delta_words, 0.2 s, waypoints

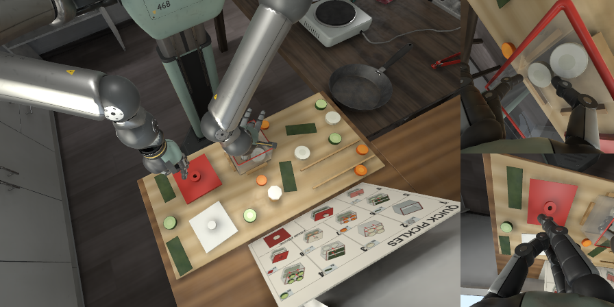R -219 598 241, 0 100 1, 75 0 66, 0, tips 0 25 136, 23 10 156, 0 33 156, -23 9 155. L -3 712 392, 15 87 47, -26 50 -83, 47, tips 0 33 145, 23 -102 129, 0 -32 146, -23 -102 129. Base. Camera 761, -9 90 44, 99 10 0

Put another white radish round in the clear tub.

R right 0t500506495i500500500m500489499r500500500 L up 12 open 1i500499499m500500500r500499499 B500500500
